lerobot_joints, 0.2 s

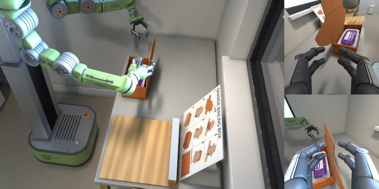R joints 15 9 63 23 111 -111 43, 633 -95 1079, 26 93 -26, 96 -28 -4, 34, tips 19 -26 147, 18 25 147, -18 25 147, -18 -25 147. L joints 38 -1 70 14 102 -114 14, 566 287 965, 46 -78 -42, -89 -41 -21, 34, tips 19 25 146, 18 -25 147, -18 -25 147, -18 25 146. Torso joints 756. Base. Camera 751 -1210 2104, -8 66 -75, 99 13 1
{"right_j1.pos": 15.1, "right_j2.pos": 8.6, "right_j3.pos": 63.1, "right_j4.pos": 23.0, "right_j5.pos": 110.9, "right_j6.pos": -110.5, "right_j7.pos": 42.8, "right_grip.pos": 27, "right_thumb_x.pos": 18.7, "right_thumb_y.pos": -25.5, "right_thumb_z.pos": 147.0, "right_index_x.pos": 18.4, "right_index_y.pos": 24.7, "right_index_z.pos": 146.8, "right_middle_x.pos": -18.4, "right_middle_y.pos": 24.9, "right_middle_z.pos": 146.7, "right_ring_x.pos": -18.4, "right_ring_y.pos": -25.3, "right_ring_z.pos": 146.7, "left_j1.pos": 37.7, "left_j2.pos": -1.0, "left_j3.pos": 70.0, "left_j4.pos": 13.7, "left_j5.pos": 102.0, "left_j6.pos": -114.2, "left_j7.pos": 14.3, "left_grip.pos": 27, "left_thumb_x.pos": 18.7, "left_thumb_y.pos": 24.9, "left_thumb_z.pos": 146.2, "left_index_x.pos": 18.4, "left_index_y.pos": -25.4, "left_index_z.pos": 146.5, "left_middle_x.pos": -18.4, "left_middle_y.pos": -25.2, "left_middle_z.pos": 146.8, "left_ring_x.pos": -18.4, "left_ring_y.pos": 25.2, "left_ring_z.pos": 146.4, "t1.pos": 755.7, "forward.pos": 0.0, "left.pos": 0.0, "turn_left.pos": 0.0}

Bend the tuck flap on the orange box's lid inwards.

{"right_j1.pos": 12.6, "right_j2.pos": 8.3, "right_j3.pos": 62.2, "right_j4.pos": 24.0, "right_j5.pos": 108.5, "right_j6.pos": -106.4, "right_j7.pos": 40.8, "right_grip.pos": 27, "right_thumb_x.pos": 18.7, "right_thumb_y.pos": -25.5, "right_thumb_z.pos": 147.1, "right_index_x.pos": 18.4, "right_index_y.pos": 25.4, "right_index_z.pos": 146.6, "right_middle_x.pos": -18.4, "right_middle_y.pos": 24.6, "right_middle_z.pos": 146.5, "right_ring_x.pos": -18.4, "right_ring_y.pos": -24.6, "right_ring_z.pos": 147.0, "left_j1.pos": 37.7, "left_j2.pos": -1.1, "left_j3.pos": 70.1, "left_j4.pos": 13.7, "left_j5.pos": 102.0, "left_j6.pos": -114.2, "left_j7.pos": 14.3, "left_grip.pos": 27, "left_thumb_x.pos": 18.8, "left_thumb_y.pos": 24.9, "left_thumb_z.pos": 146.2, "left_index_x.pos": 18.4, "left_index_y.pos": -25.4, "left_index_z.pos": 146.5, "left_middle_x.pos": -18.4, "left_middle_y.pos": -25.3, "left_middle_z.pos": 146.8, "left_ring_x.pos": -18.4, "left_ring_y.pos": 25.3, "left_ring_z.pos": 146.3, "t1.pos": 755.5, "forward.pos": 0.0, "left.pos": 0.0, "turn_left.pos": 0.0}
